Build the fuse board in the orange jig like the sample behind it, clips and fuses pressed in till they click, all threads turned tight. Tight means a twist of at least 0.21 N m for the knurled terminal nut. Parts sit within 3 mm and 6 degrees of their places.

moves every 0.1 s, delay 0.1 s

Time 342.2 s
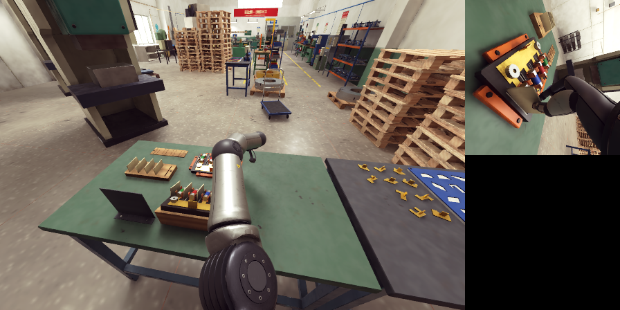C538 R503635413500594533404490527000t512534604i514546605m506537553r491535548e494569333 E420538

R500506499
hold
hold
hold
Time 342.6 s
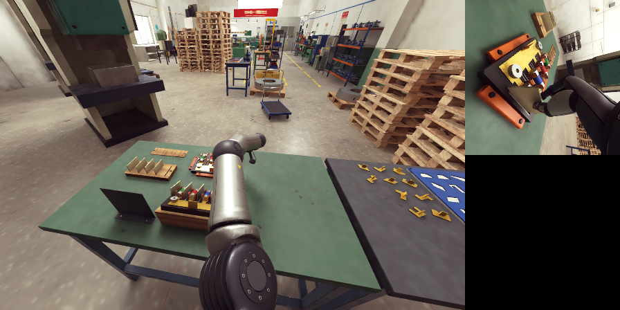C538 R503636413500594533404490527000t511535604i514546605m506537553r491535548e495570334 E420538

hold
R499497499
R500492499
R499488499
R499485499
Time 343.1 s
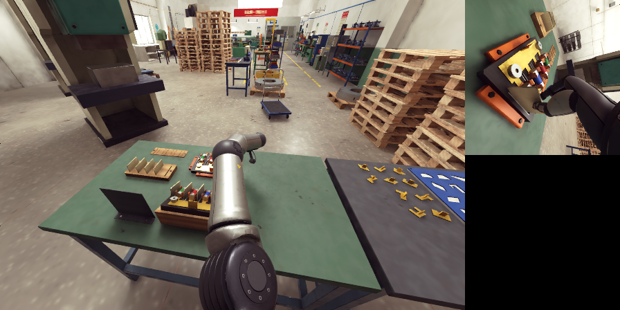C538 R503636413500594533404491527000t512535604i514546605m506537553r491535548e494570333 E420538

R499484499
R498485500499500499500
R495488503494499495500
R492492505490499491500
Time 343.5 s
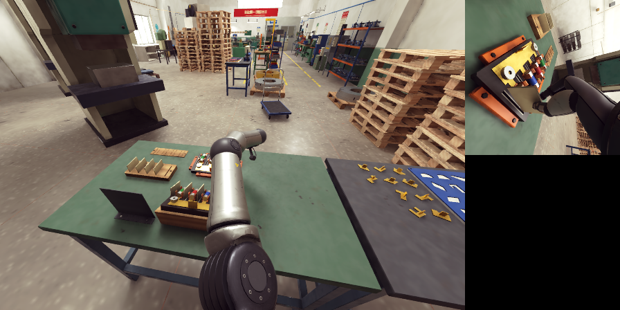C538 R503631413501595532404491527000t512535604i514546605m506537553r491535548e493568333 E420538

R493496505490500491500
hold
hold
R500498499500500500500
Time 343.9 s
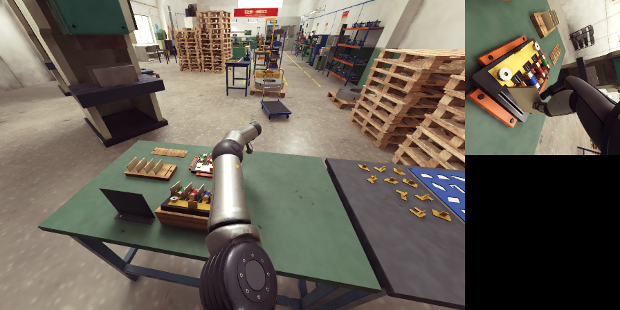C538 R502630414509597523404502527000t512535604i514546605m506537553r491535548e494570333 E420538

hold
hold
Rt502507498r500501499
hold
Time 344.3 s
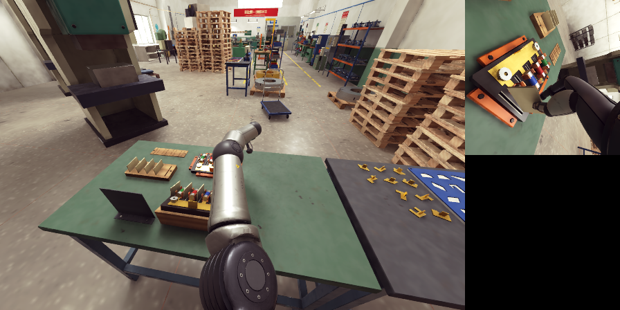C538 R502630414508597523404502527000t512534604i514546605m506537553r491535548e495570334 E420538

hold
hold
hold
R501502497508497498500
R502505495514495497500
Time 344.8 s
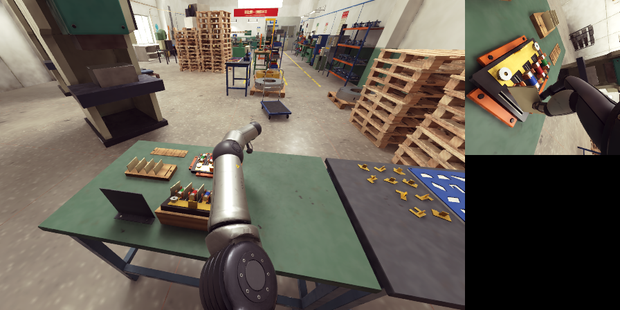C538 R502630414508597523404502527000t512534605i514546605m506537553r491536547e495570334 E420538

R501506495513495497500
R501505496
R500504498
R500505499
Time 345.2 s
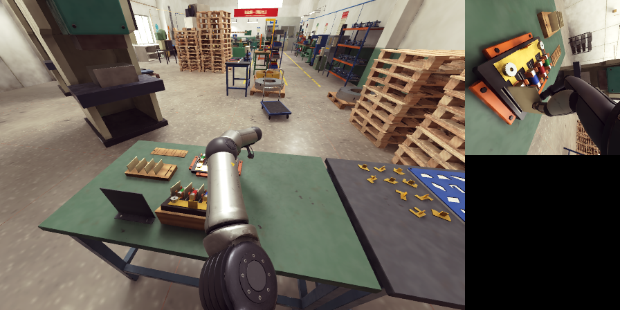C538 R502632414510593536403501523000t512534605i514546605m506537553r491536547e490567333 E420538

R500505499
R500504499
R499503500
R499502500501500500500
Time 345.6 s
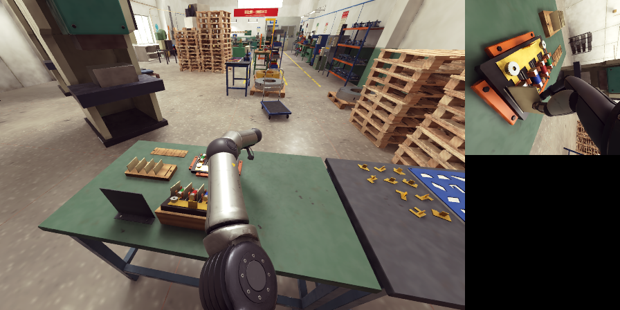C538 R502633414510593536403501523000t512534605i514546605m506537553r491536547e491568333 E420538

R500502499502500501500
R502501497504500503500
R503502495507500506500e500500500
R505502494510501508500
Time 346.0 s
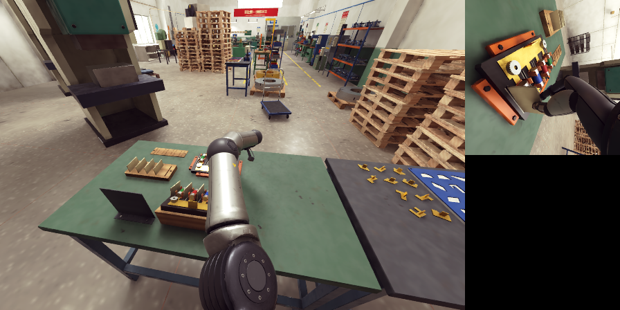C538 R503634414508592538403499523000t512534605i514546605m506537553r491536547e491568333 E420538

R504502494508501506500
R502501496
hold
hold
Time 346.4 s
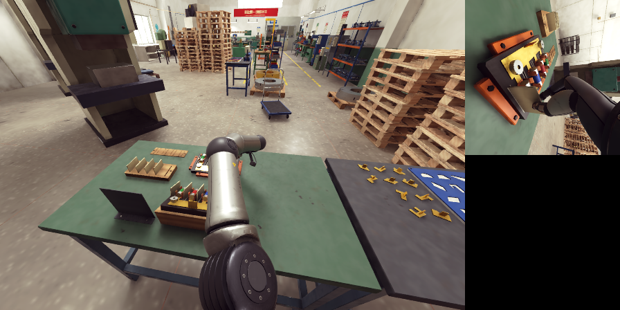C538 R504635413503589545403491523000t512534605i514546605m506537553r491536547e491567333 E420538

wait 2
R500501498
R499504498
R499506498
R499506499
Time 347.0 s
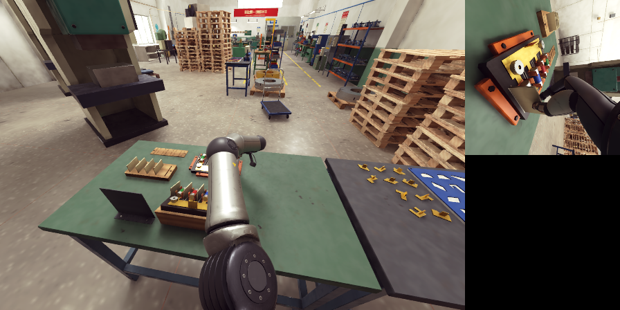C538 R504636413502589545403491523000t512534605i514546605m506537553r491536547e491567333 E420538

R500504499
hold
hold
hold
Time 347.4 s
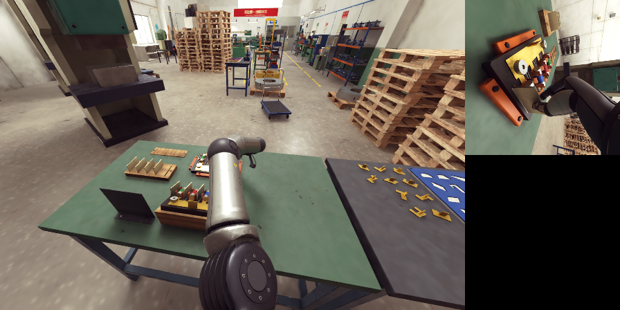C538 R504638413503589545403491523000t512534605i514546605m506537553r491536547e491568333 E420538

Rt502504499i501496499
R499498499t501500500i500499500
Rt500498500i500501500
R499495498t500497500i500503500
R500485498t500496500i499504500
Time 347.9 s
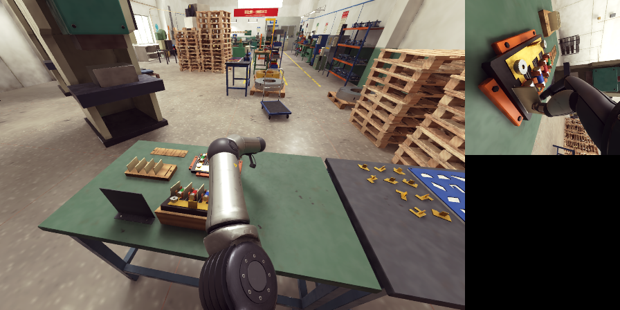C538 R504638413503589545403491523000t512532605i514547606m506537553r491536547e491568333 E420538

R500474499t500492500i499508500m500500502r500499502
R499468499t500492500i499506500m500499504r500499504
R499469499500500501500r500499504
R499478499m500498504r500499504
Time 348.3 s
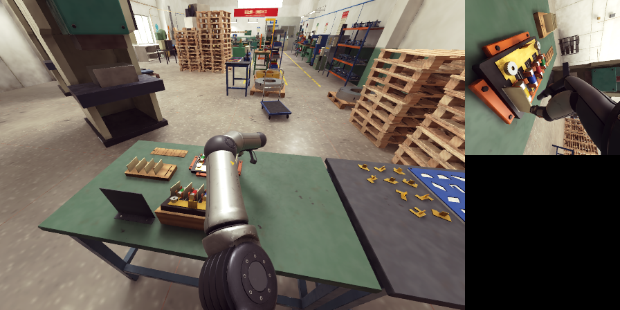C538 R504630413503589545403491523008t512525605i513555606m506537556r491535550e490565332 E420538

Rm500499503r500499504
Rm500499503
Rm500500502
Rr500500501
Rm500501501
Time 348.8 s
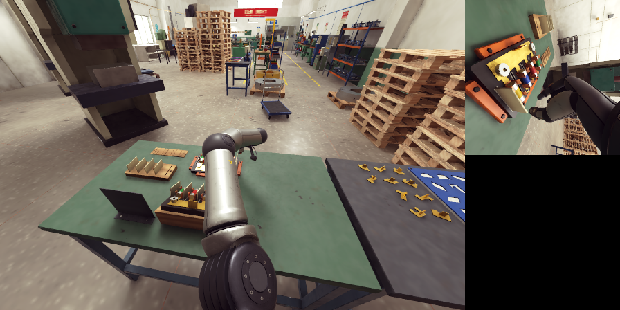C538 R504626413502589545403490523010t512523605i513555606m506535561r491534555e489563332 E420538

B504500500
B514500500
Rm500501501 B528500501
B542500501
B554499501
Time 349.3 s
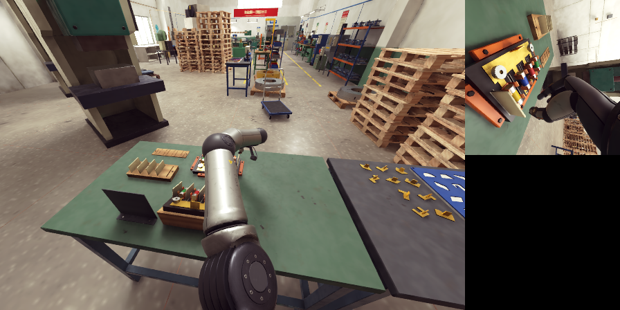C538 R503626413501589545403490523010t512523605i513555606m506536561r491534555e487563332 E420538

B561499501
B563499502
B561500502
B555500502
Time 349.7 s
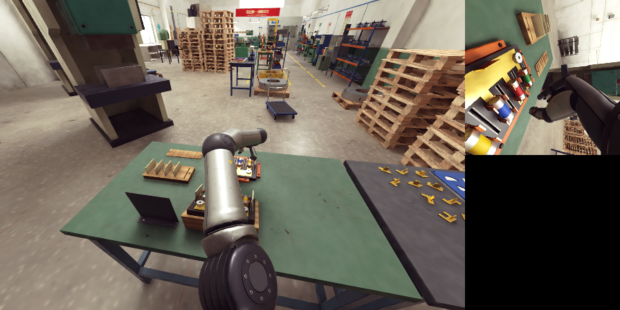C538 R504626413502589545403490523010t512523605i513555606m506536562r491534555e489563331 E420538

B546500501
B533499501
B518499500
hold
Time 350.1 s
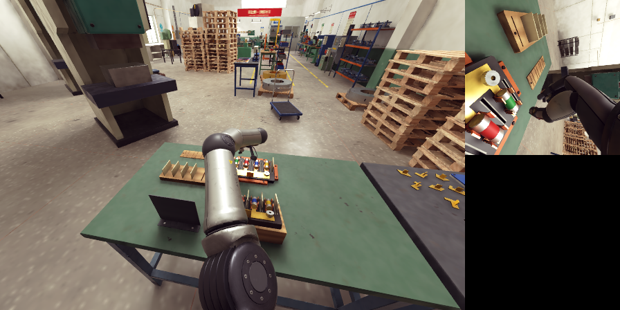C538 R504626413502589545403491523010t512523605i513555606m506536562r491534555e490563331 E420538

R504498498
hold
hold
hold
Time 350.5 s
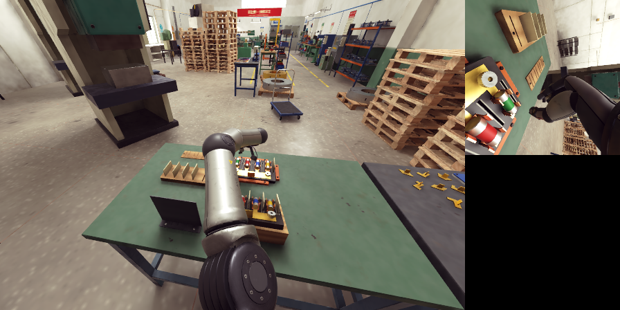C538 R503626413502589545403490523010t512523605i513555606m506536562r491534555e488563332 E420538

hold
hold
hold
R484497493498500500500
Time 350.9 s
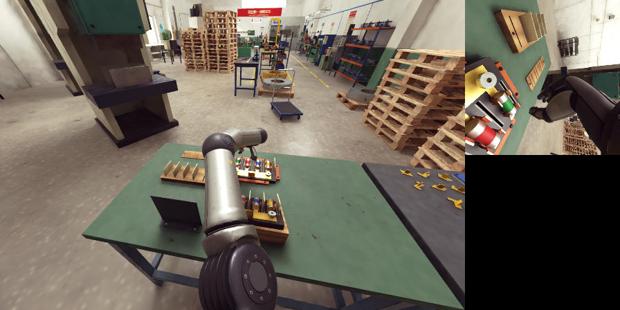C538 R504626413502589545403490523010t512523605i513555606m506536562r491534555e489563332 E420538

R468495487495500500500
R450493480493500501500
R441492475491501501500
R436491473490501501500
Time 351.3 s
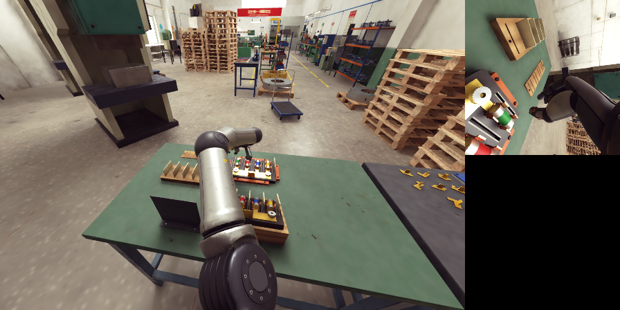C538 R496625410502591542403491523010t512523605i513555606m506536562r491534555e483560329 E420538

R434491472489501501500e458486477
R434492473489500501500
R434492473489500501500
R434492473490500501500
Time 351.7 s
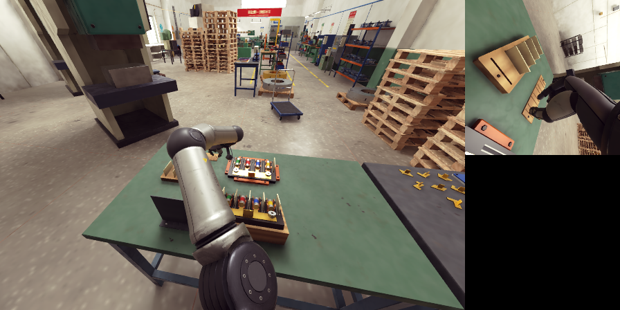C538 R474623401501595531404493526010t512523605i513555606m506536562r491534555e469554322 E420538

R438494474490500501500e470495475
R452504479493500501500
R470515486495500500500
R486516493
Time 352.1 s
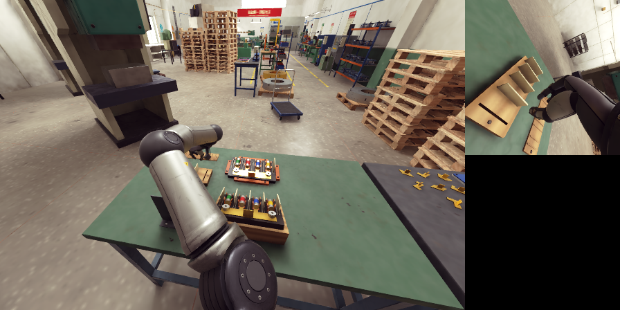C538 R454621393500598520404495526010t512523605i513555606m506536562r491534555e459552314 E420538

hold
hold
hold
hold
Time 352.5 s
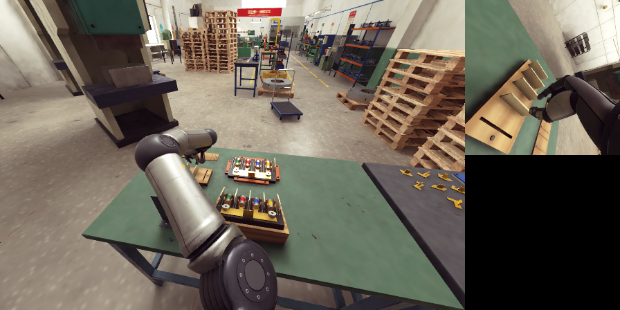C538 R450625391500598518404495526010t512523605i513555606m506536562r491534555e457554314 E420538

R500499499
hold
hold
R501499499
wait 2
R501513501
R501526501
R501534501
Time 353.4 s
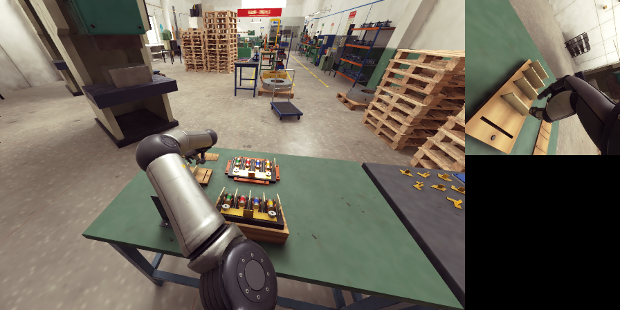C538 R450627391500598518404495526010t512523605i513555606m506536562r491534555e457554314 E420538

R501531501
R500520500
R500510499
hold
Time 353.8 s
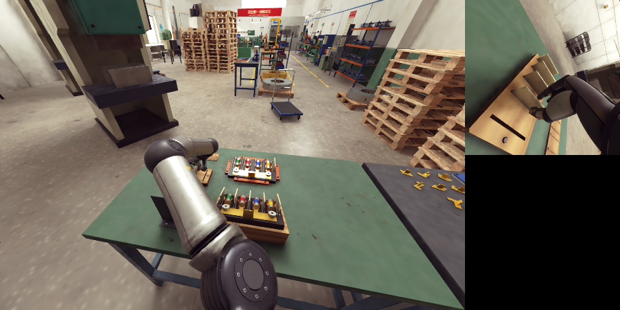C538 R451637392500598518404495526010t512523605i513555606m506536562r491534555e459559317 E420538

hold
hold
Rt501505500i501495500
Rt501506500i501494500
Rt500506500i500494500
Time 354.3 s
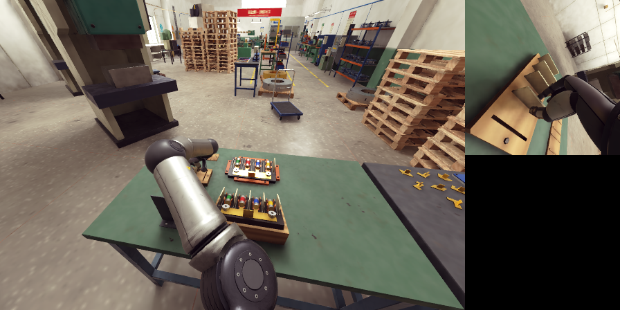C538 R451638392500598518404495526007t512525605i513553606m506536562r491534555e459559317 E420538

Rt500506500i500494500
Rt500505500i501494500
Rt500506499i501493499
Rt500506499
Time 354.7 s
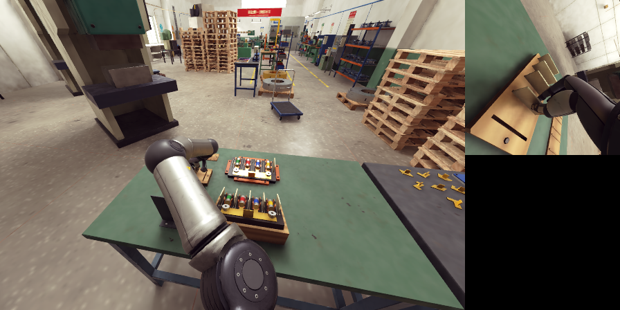C538 R451638392500598518404495526000t513532605i514546606m506536562r491534555e459559317 E420538

Ri501495498
Rt501509497i502491497m500500498r500500497
Rt501508497m500500497
Rt501509497i501490497
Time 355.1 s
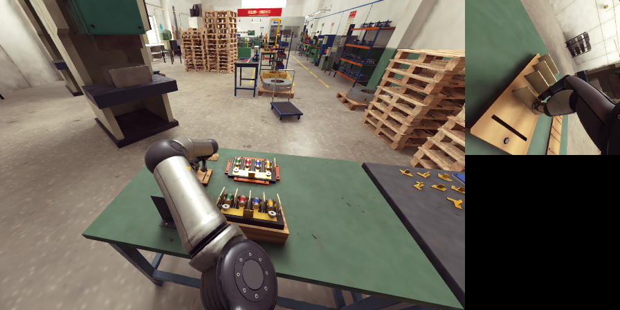C538 R451638392500598518404495526000t513533605i514545606m506537561r491534554e459559317 E420538

Rm500500497r500500498
Rr500500498
R501491499e498499498
R501477499m500500497r500500498e497493495
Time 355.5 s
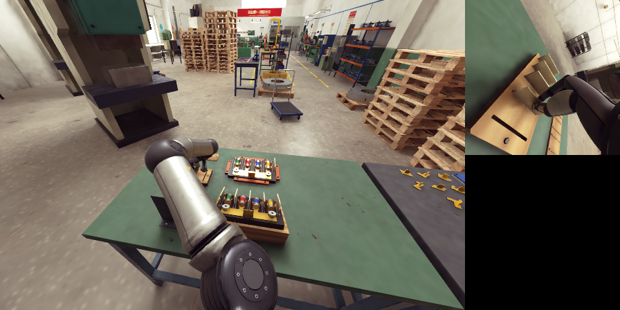C538 R451637392500598518404495526000t513533605i514545606m506537558r491534551e459559317 E420538

R508467502
R521465508501499499500r500501498
R538472515502500498500m500501498
R552482522502500496500
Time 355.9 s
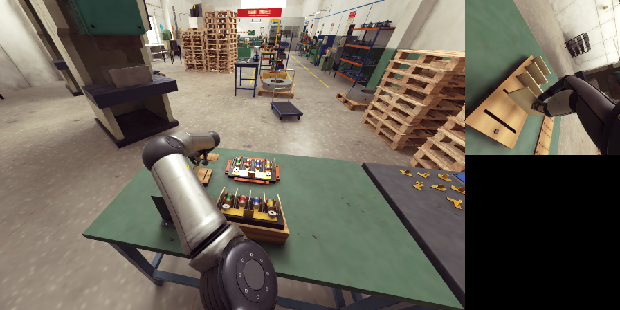C538 R454628393501598519404496526000t513533605i514544606m506537555r491535549e459556316 E420538

R558490525502500496500e530508522
R561494526502500495500e533513524
R561496525503500495500e535516524
R561496525503501495500
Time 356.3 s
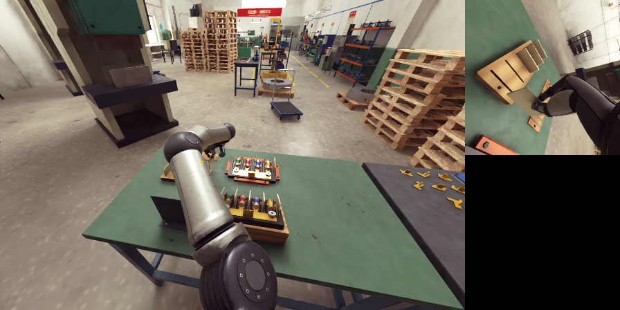C538 R473625402505598521403500526000t513533605i514544606m506538554r491535548e468557323 E420538

R560498525503501496500
R557501524503501496500
R546509519
R528518511502500498500
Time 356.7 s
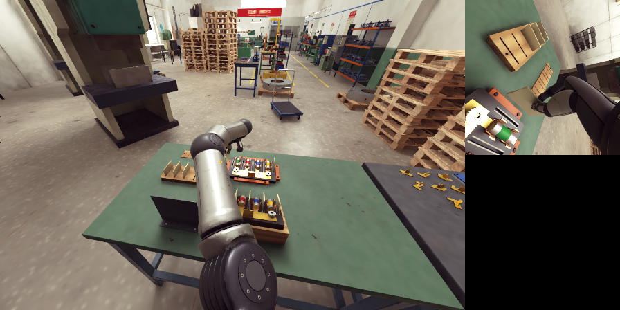C538 R493624410510597524404504527000t513533605i514544606m506538554r491535548e481562330 E420538

R512519504
R502513500501500499500
hold
hold
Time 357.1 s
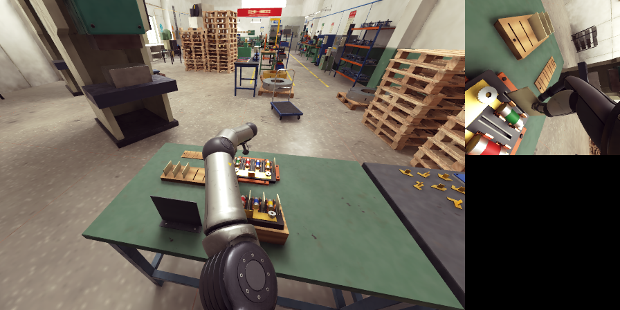C538 R498630412511596525404504527000t513533605i514544606m506538554r491535548e488567332 E420538

hold
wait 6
R499501500500500501500
R498502500499499502500
R498504500
